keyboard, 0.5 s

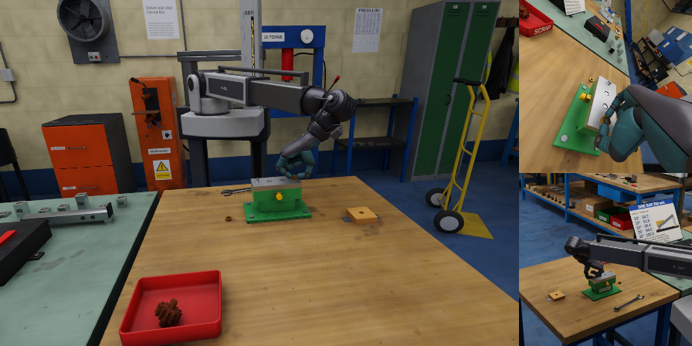R 90 300 729, 0 100 -1, -99 0 11, 0, tips 17 34 104, 18 61 104, 7 32 70, -8 28 65, -17 31 56. Base. Camera 394, -1 36 93, 100 2 0

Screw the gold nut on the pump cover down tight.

> r1 thumb -1 -5 2 index -1 4 2
